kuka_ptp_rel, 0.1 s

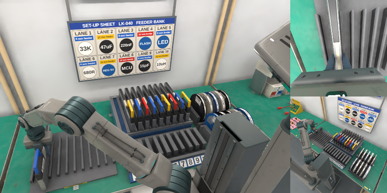R joints 36 51 -15 75 14 56 40, 503 -440 37, 0 0 -100, -100 6 0, 22. Torso joints 493. Base. Camera 283 298 827, -30 -76 -58, -94 35 3

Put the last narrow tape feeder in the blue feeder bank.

PTP_REL {A1 -0.20, A2 -1.59, A3 -0.31, A4 -0.12, A5 -0.28, A6 1.63, A7 0.18}
GRIP(0.0)
